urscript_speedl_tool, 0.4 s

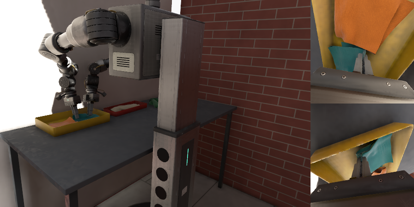R -390 413 1291, 0 93 -38, 74 -25 -62, 3. L -448 413 1219, 24 96 -12, -73 26 63, 3. Base. Camera 448, 1 25 97, 100 -4 0

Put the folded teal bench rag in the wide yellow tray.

speedl(in_tool([0.000, -0.048, 0.007, 0.08, 0.01, -0.03]), a=5) # right
rq_move(255) # right
speedl(in_tool([0.003, 0.048, 0.006, -0.08, -0.01, 0.01]), a=5) # left
rq_move(255) # left
set_base([0.000, 0.000, 0.000])
